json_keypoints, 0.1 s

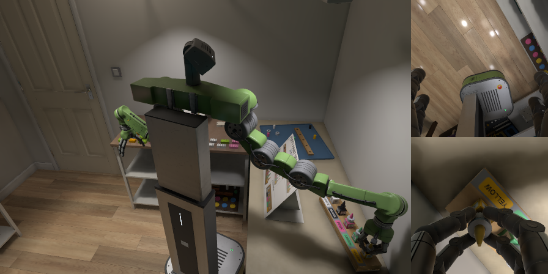R 45 -790 97, 0 0 -100, 20 98 0, 7, tips 18 -11 148, 18 12 148, -18 11 147, -18 -12 147. L 76 543 162, 0 0 -100, 96 -30 0, 126, tips 18 74 147, 18 -74 147, -18 -74 147, -18 74 147. Base. Camera -804 -566 1061, 72 45 -54, 50 -86 -5
{"right": {"points": [45.1, -790.3, 217.1, 42.5, -803.5, 97.1, 48.0, -777.0, 97.2], "thumb": [18.3, -11.1, 147.6], "index": [18.4, 12.0, 147.5], "middle": [-18.4, 11.5, 147.4], "ring": [-18.4, -11.9, 146.8]}, "left": {"points": [76.2, 542.2, 281.7, 146.3, 520.9, 161.8, 6.7, 564.3, 161.6], "thumb": [18.4, 74.0, 146.6], "index": [18.4, -74.1, 146.5], "middle": [-18.4, -74.1, 146.5], "ring": [-18.4, 74.1, 146.5]}, "base": [0.0, 0.0, 0.000]}

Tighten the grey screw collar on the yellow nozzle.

{"right": {"points": [44.5, -790.5, 217.2, 42.0, -801.4, 97.2, 47.4, -779.2, 97.3], "thumb": [18.3, -8.1, 145.6], "index": [18.4, 8.0, 145.5], "middle": [-18.4, 7.5, 145.4], "ring": [-18.4, -9.9, 145.8]}, "left": {"points": [76.4, 542.5, 281.6, 146.4, 521.1, 161.8, 6.9, 564.4, 161.5]}, "base": [0.1, 0.0, 0.000]}
